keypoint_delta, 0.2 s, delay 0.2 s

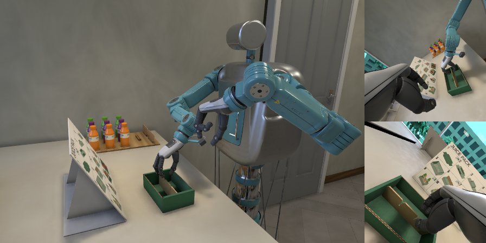R -52 474 926, -7 100 1, -87 -5 -49, 25, tips 15 27 124, 21 67 126, 4 67 126. L 74 238 681, -15 98 13, 76 20 -62, 17, tips 15 -24 124, 15 -70 125, 6 -43 74. Base. Camera 1408, 1 27 96, 100 -2 0

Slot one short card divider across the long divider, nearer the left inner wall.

R479498599500500497499500499t500500500i500500500m500500500 L500500501500499499500500499t500500500i500500500m500500500 B500500500
